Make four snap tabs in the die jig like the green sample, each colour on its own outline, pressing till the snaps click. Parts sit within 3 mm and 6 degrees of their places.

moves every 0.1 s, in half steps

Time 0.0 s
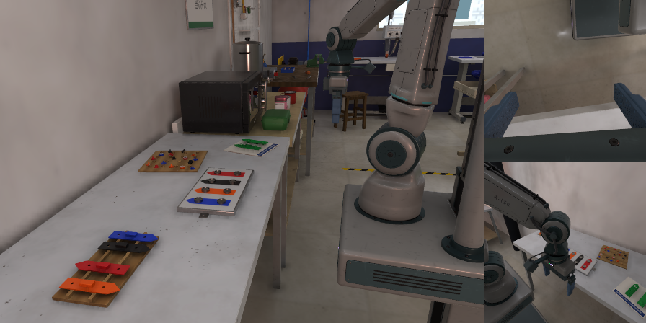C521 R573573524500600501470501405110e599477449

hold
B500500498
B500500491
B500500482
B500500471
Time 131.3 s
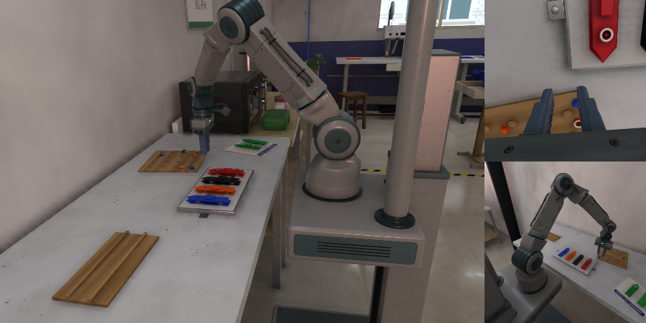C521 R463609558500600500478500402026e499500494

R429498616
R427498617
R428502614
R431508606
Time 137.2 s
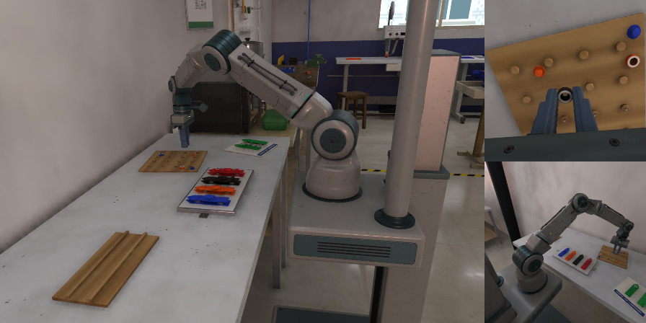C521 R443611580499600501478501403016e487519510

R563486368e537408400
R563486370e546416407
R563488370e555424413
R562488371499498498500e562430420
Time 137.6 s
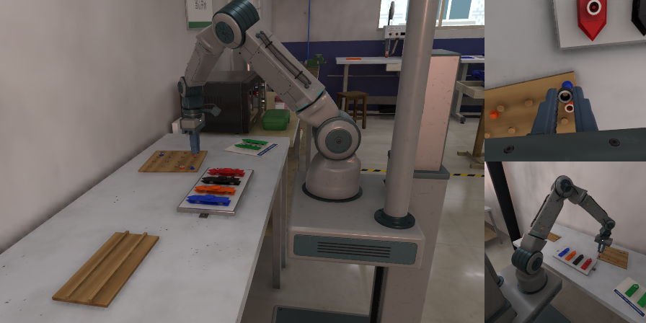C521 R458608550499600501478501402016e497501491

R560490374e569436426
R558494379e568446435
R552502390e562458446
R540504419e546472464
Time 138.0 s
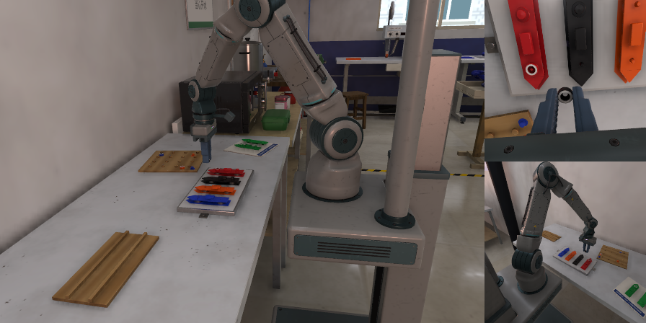C521 R468607528500600501479501402016e511490477

R526506448
R512504476
hold
hold
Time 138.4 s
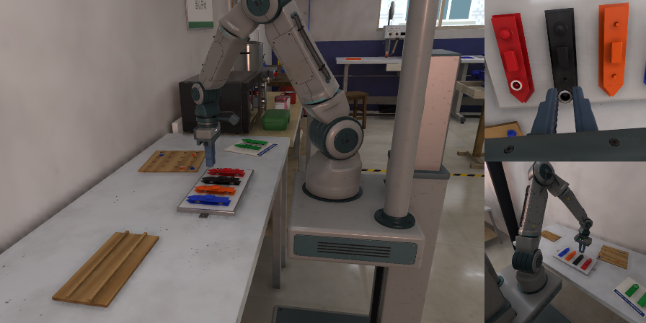C521 R472607521500600501479501402016e515487474

hold
hold
R500516500
R499532498
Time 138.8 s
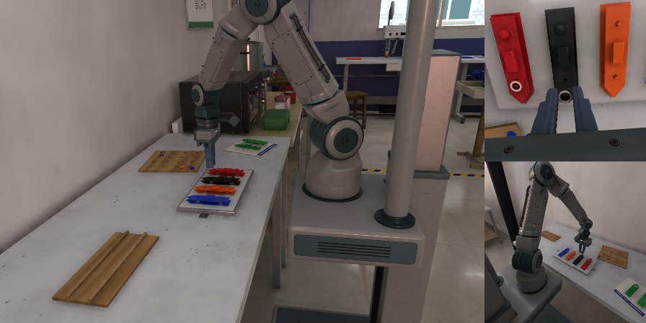C521 R472610521500600501479501402016e514488474

R499542498
R502542499
R502534499
R500524500
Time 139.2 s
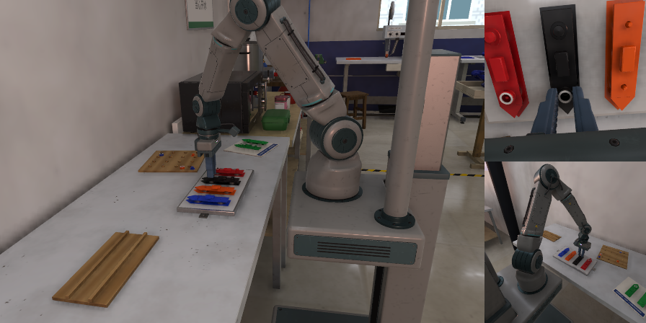C521 R472617521500600501478501402016e509491476

R500518500
R500516500
R500518500
R500522500501500497500
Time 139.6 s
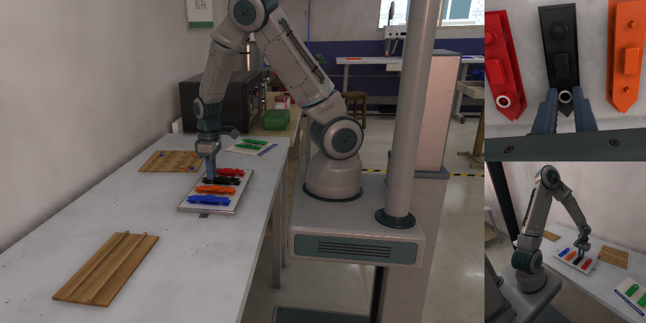C521 R472619521500600501478501402016e507492477

hold
hold
R500512500
R500502500
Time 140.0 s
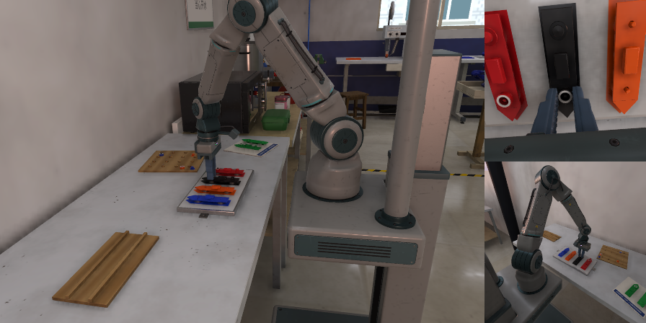C521 R472619521501600501479501402016e507492477

R500500500
R502500499500500500510
hold
R500496500
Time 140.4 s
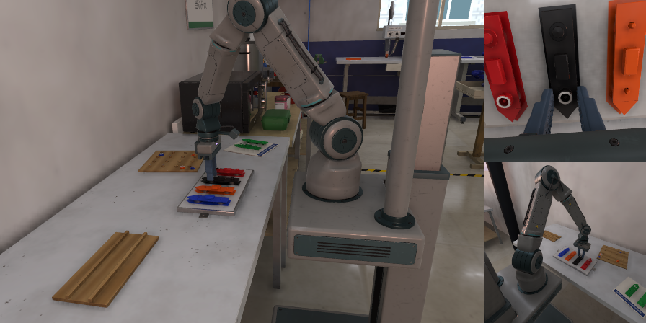C521 R472619521501600501479501402026e507492476

R498478501
R496460506500502500493
R487454538500510500500
R475460575500520500500e483512518
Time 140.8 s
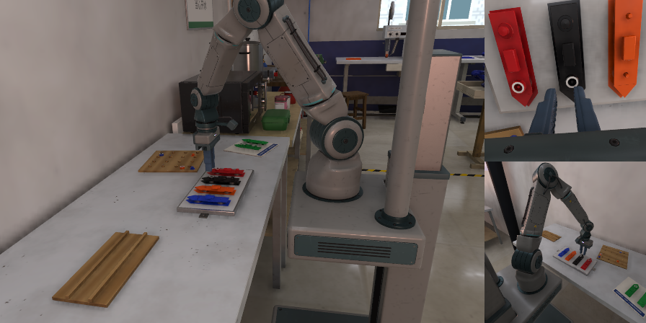C521 R470611526501600501474501403019e510490476

R463476610498530501500e454532534
R458490625498534501500
R455498633500536500500
R454500636501536502500
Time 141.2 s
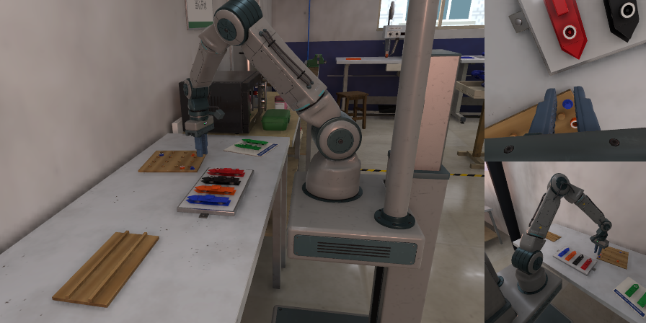C521 R461609552501600500451500413019e499499486

R454500636501538502500
R455502633501536502500
R458508625501524502500e458580582
R461514611501514502500e468578580
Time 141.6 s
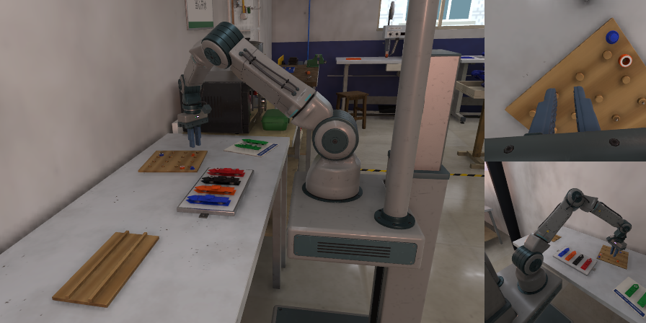C521 R452610579500600499434500425019e488515503

R471514583
R482510555
R491504525
hold
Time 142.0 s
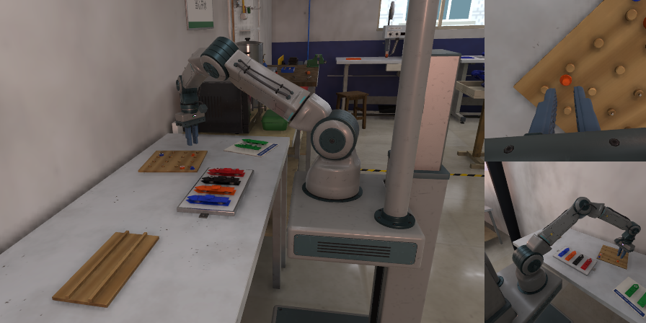C521 R449612589500600500433500426019e486524514

hold
hold
hold
R498516501
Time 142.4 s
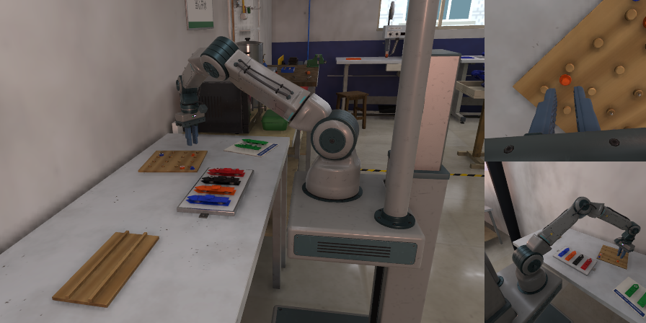C521 R449612588500600500433500426019e486524514

R498534501
R498548501
R498546501
R500536500
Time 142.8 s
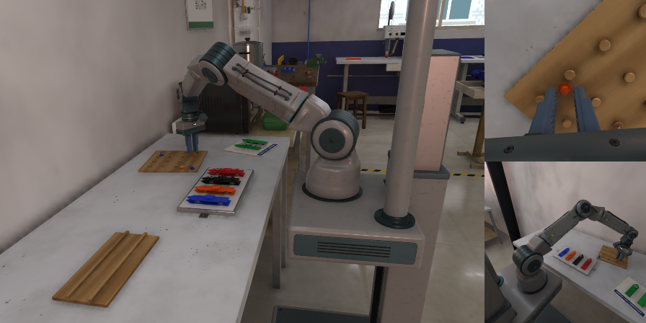C521 R448621589500600500433500426019e484528515

R500524500
hold
R500502500
R500500500502500499481
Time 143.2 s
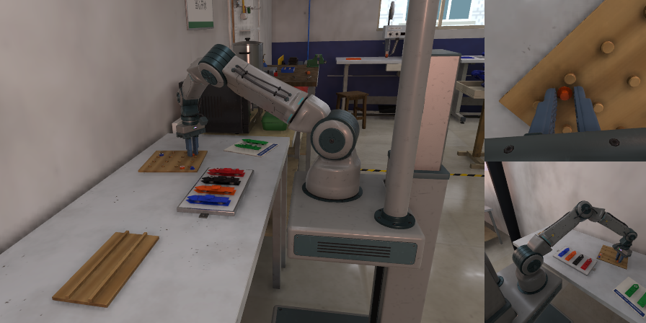C521 R449623589500600500433500426019e484529516

hold
R500500500500500500500
hold
hold
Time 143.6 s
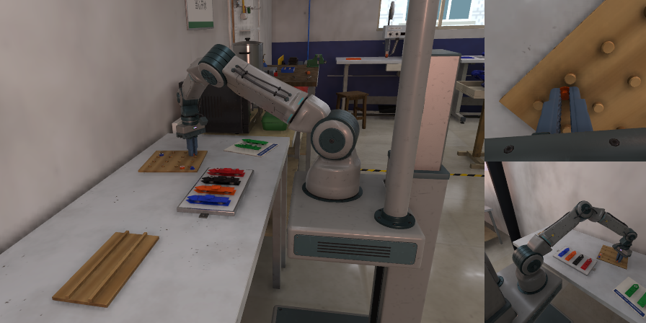C521 R449623589500600500433500426009e484529516

hold
R500480500
R502460495
R511444469500494500500
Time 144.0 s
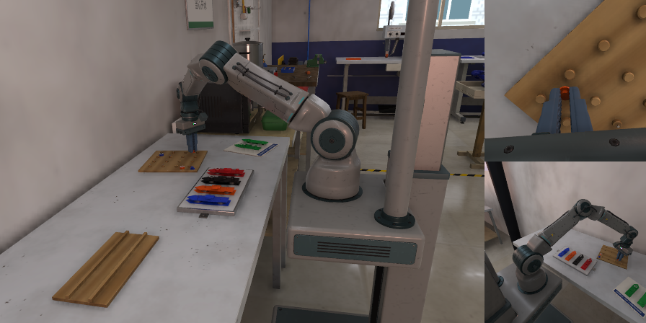C521 R449618588500600500433500426009e485527515

R524446438500488500500
R539460406500482500500e524420421
R547478383499478498500e531420412
R552488373499474498500e541422412
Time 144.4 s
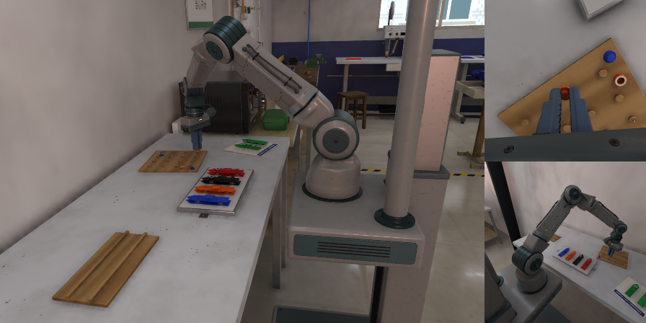C521 R457611567500600501444500417009e490511500

R553490372499474498500e553424418
R554490374500476500500e560428426
R552490373499476498500e566434430
R552488373499474498500e573440435
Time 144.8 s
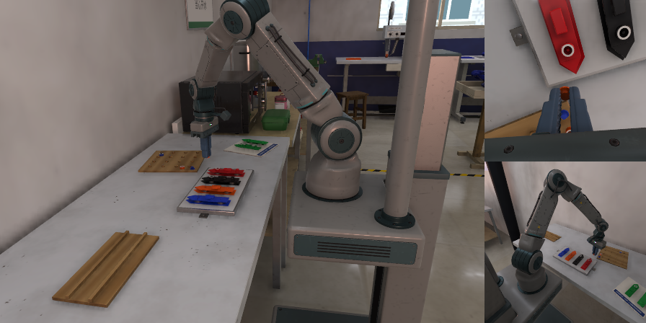C521 R468608541500600501460501408009e503496484

R552488373497474499500e580444441
R552490373498476501500
R550494375500476500500
R549498383499484498500
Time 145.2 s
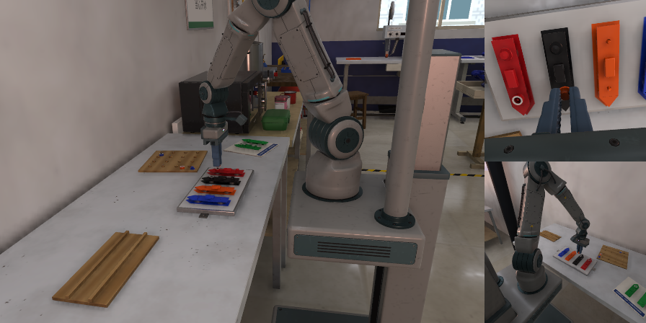C521 R479607515499600501477501403009e521485473

R544504396499492498500
R532506424
R521506450
R510502477
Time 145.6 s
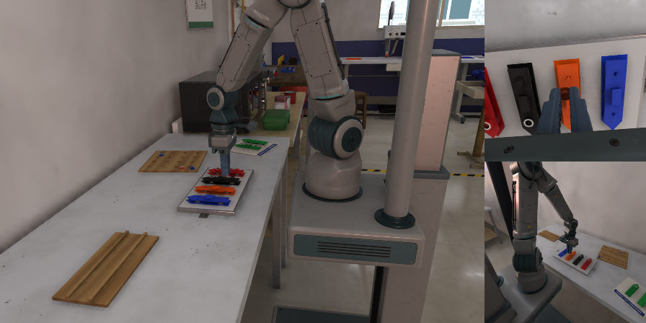C521 R485607501499600501478501402009e532481470

hold
hold
hold
R498516501
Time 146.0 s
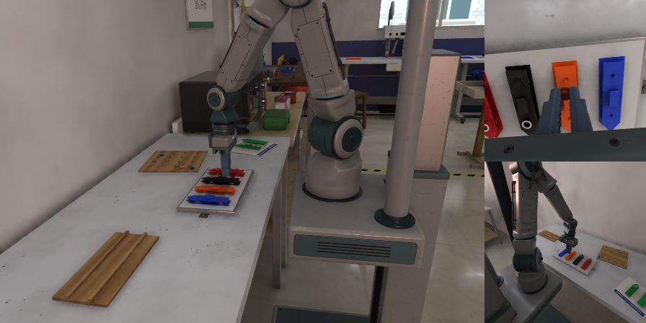C521 R485608500500600500478500402009e532480470

R498532501
R497542499
R499542498
R502534499
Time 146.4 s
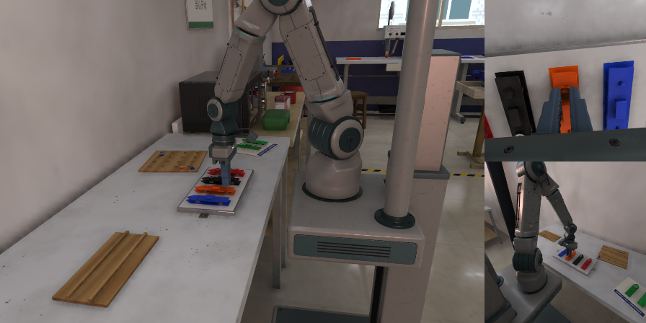C521 R485616500500600500478500402009e524483469

R500524500
R500518500
R500516500
R500520500
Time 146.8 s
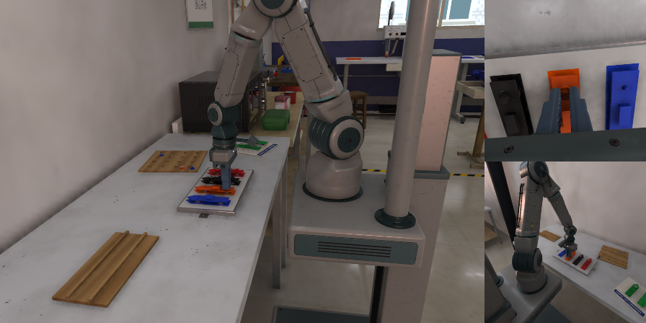C521 R485618500499600500478500402009e520485470

R500526500
hold
hold
R500512500
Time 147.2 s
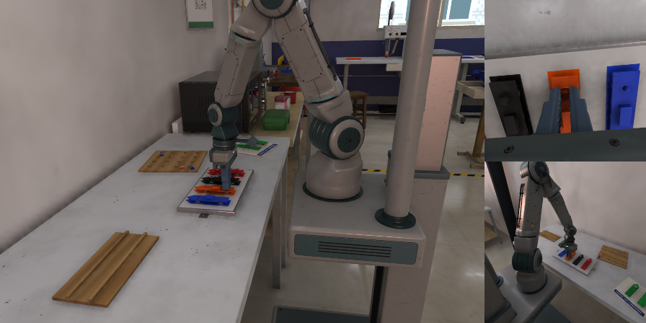C521 R485619500499600500478500402009e520485470

R500502500
R500500500e500502494
R500500500500500500510e498502494
hold
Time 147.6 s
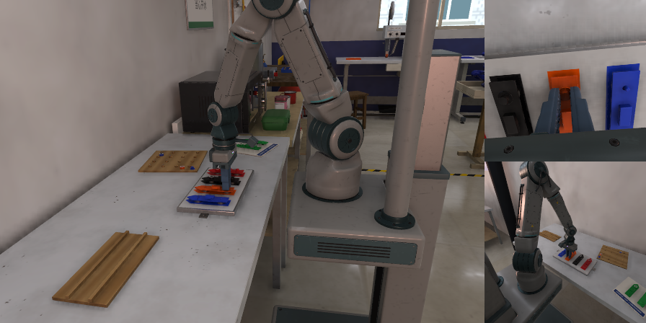C521 R485619500500600500478500402019e520485469

hold
hold
R502496499
R500480500
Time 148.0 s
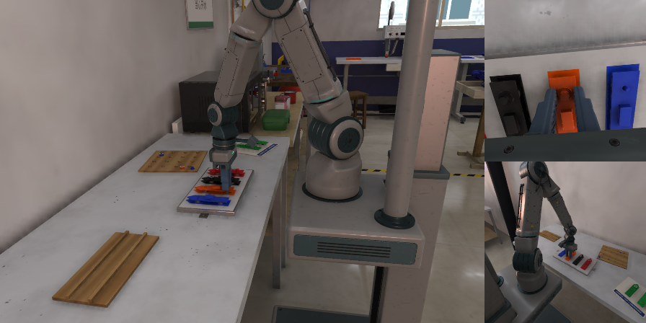C521 R485618500500600500478500402019e520485469

R496462506500500500507
R476454531
R453460560
R432476588
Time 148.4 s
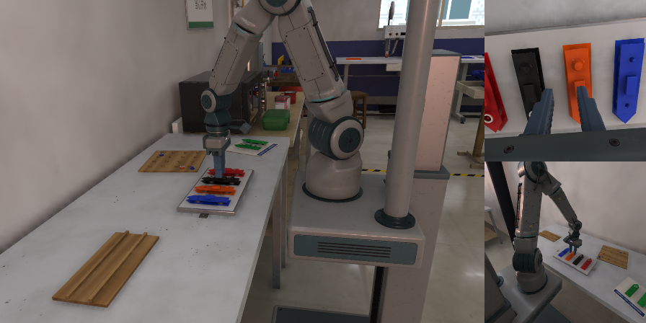C521 R478610508500600500478500402026e524484470

R421490604
R416498612e410548535
R416500612e411554541
R416500610e418558549
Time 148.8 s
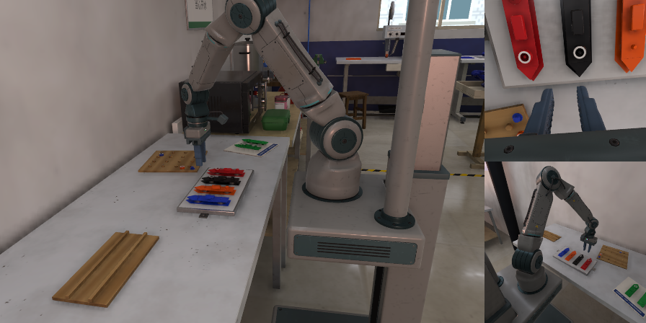C521 R461609531500600500478500402026e506493477

R417502610e426560556
R422508605
R430512594
R448512569
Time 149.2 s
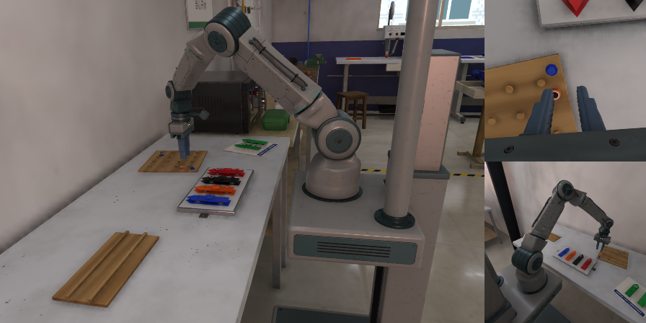C521 R447610550500600500478500402026e492506490

R465510542
R484504519
R494502507
hold
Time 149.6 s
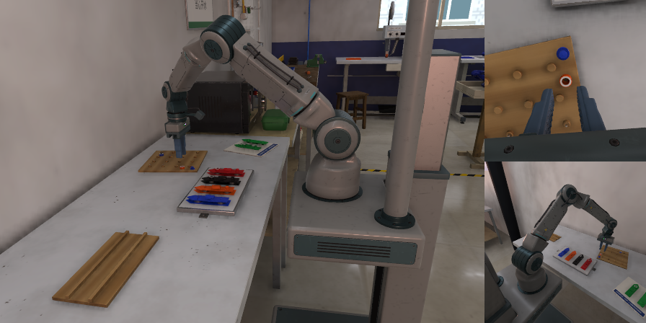C521 R442612556500600500478500402026e489510494

hold
R499516498
R499534498
R500546500
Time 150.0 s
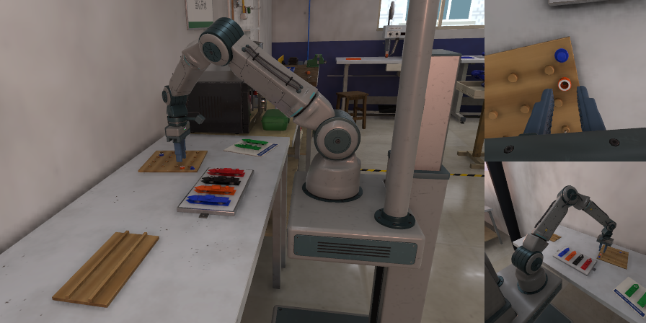C521 R442617556500600500478500402026e488512494

R501546502
R500536500
R497524499
hold
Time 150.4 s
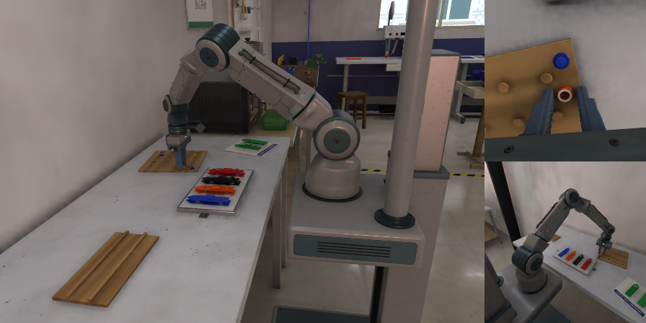C521 R442623556500600500478500402026e485515496

hold
hold
R502500499500500500474
hold
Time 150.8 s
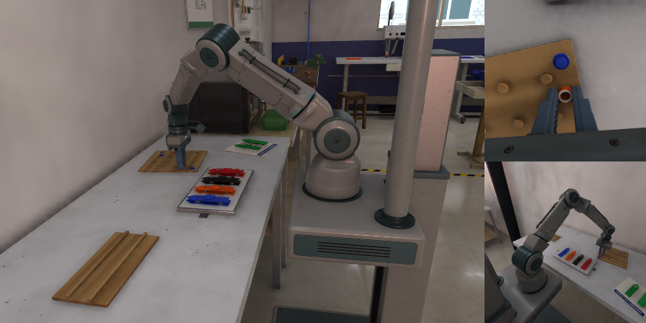C521 R442623556500600500478500402016e485515496

R500500500
hold
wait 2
R500478500e503494490
R504456494
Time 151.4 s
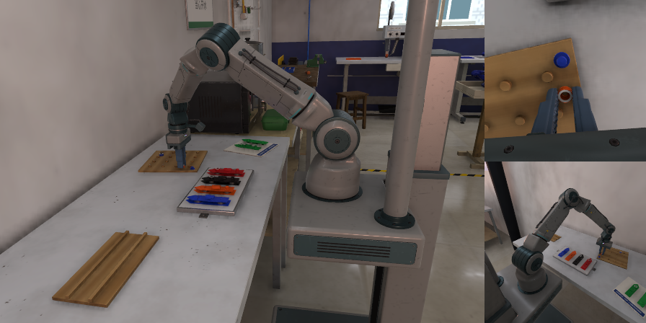C521 R442620556500600500478500402016e485515495

R518442465
R535442432
R549454398
R558470379
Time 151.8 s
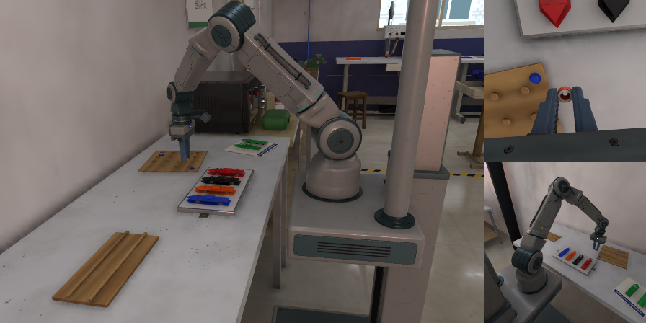C521 R450610540499600501478500402016e494503485

R562480373
R564484372e574444428
R560490378
R555496387
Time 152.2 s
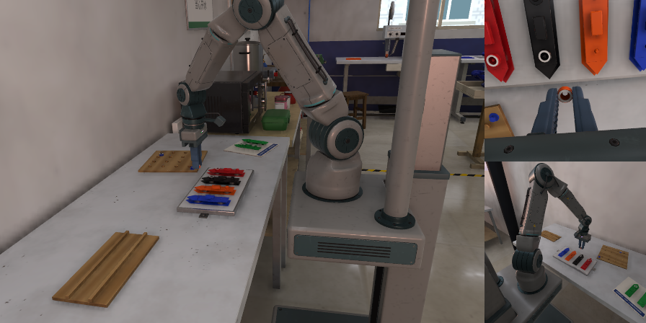C521 R461607517499600501478500402016e510490471

R541502416
R528504447
R512504476
R503500492
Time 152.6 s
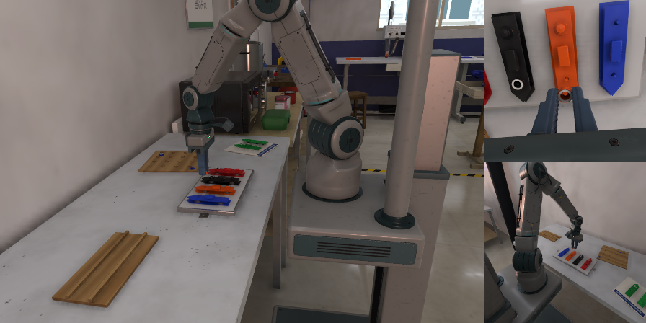C521 R468608504500600500478500402016e518486466

hold
hold
R500516500
R499532498
R499542498
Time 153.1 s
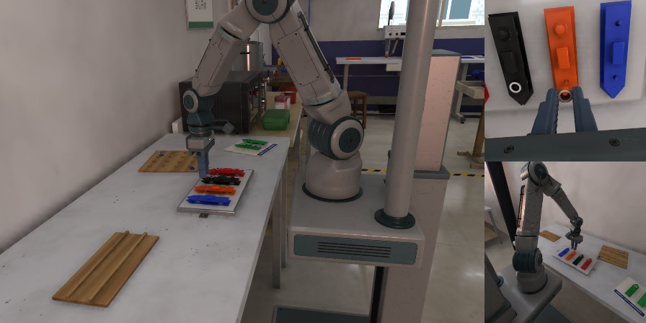C521 R468611504500600500478500402016e516488467

R502542499499498498500
R502534499
R500524500500500500500
R500518500
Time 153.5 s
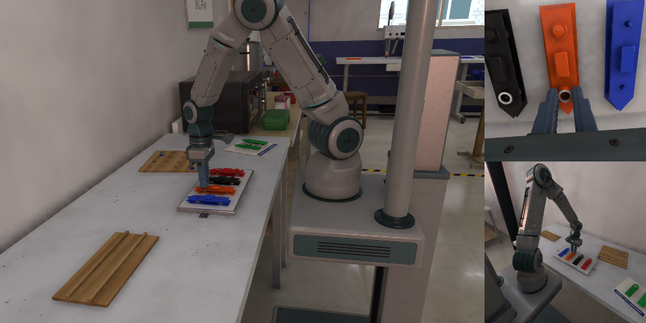C521 R468618503501600500479500402016e510491467

R501518502
R500518500
R500524500
hold
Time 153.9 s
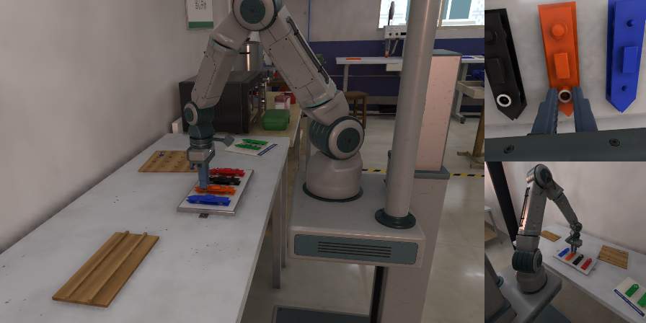C521 R468619504500600500479500402016e509491468

hold
R500512500
R502502499
hold
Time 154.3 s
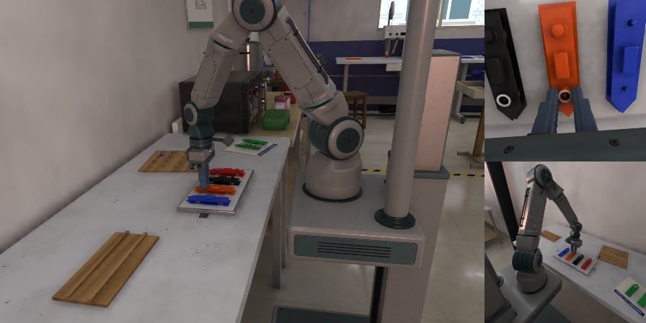C521 R468619504500600500479500402016e510491468

R502500499500500500510
Re495502493
hold
hold
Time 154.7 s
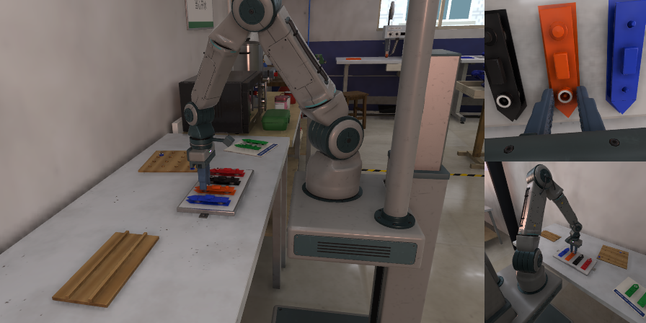C521 R468619504500600500479500402026e509491467

R498496501
R498480501
R498464505500500500494
R491454532500502500500
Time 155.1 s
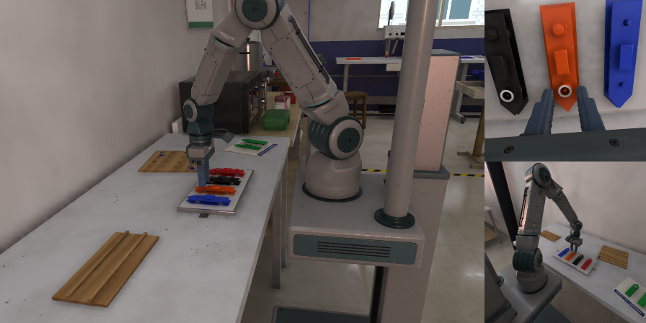C521 R468615504500600500479500402024e512490467

R480458567500506500500
R468472600500510500500
R462488619500514500500
R459498627500514500500e435544553
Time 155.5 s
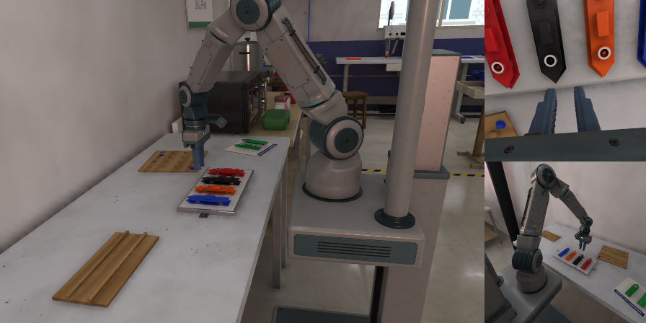C521 R462609522500600500472500404020e507492474

R459502627500512500500
R462508619500508500500
R468512606
R475514577
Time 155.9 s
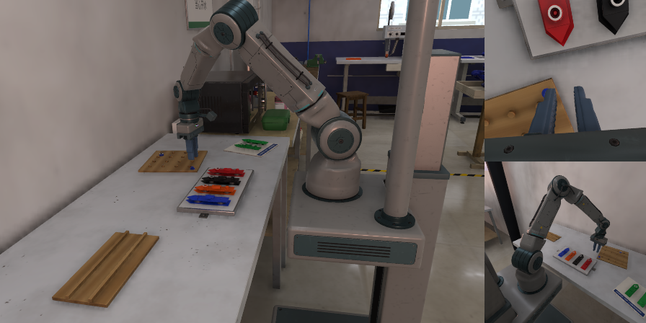C521 R454610547501600499466500406020e495502487

R483510548
R492504523
hold
hold
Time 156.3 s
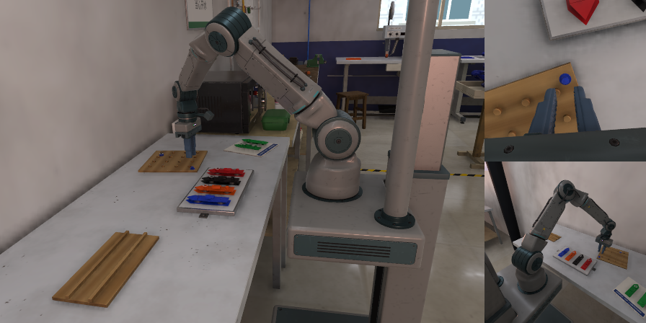C521 R452612554500600500466500406020e492506491

hold
hold
R500518500
R500534500
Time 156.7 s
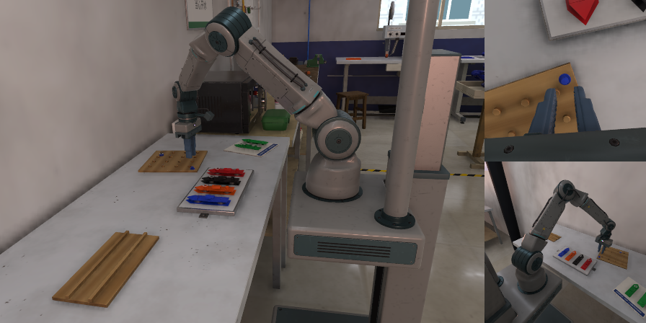C521 R452613554500600500467500406020e492506492

R501546502
R501546502e481522506
R500538500
R497524499
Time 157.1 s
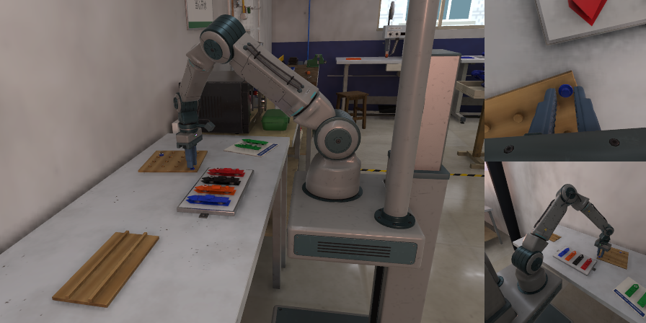C521 R452622554500600500467500406020e488511493

R500510500
hold
hold
R500500500501500502480
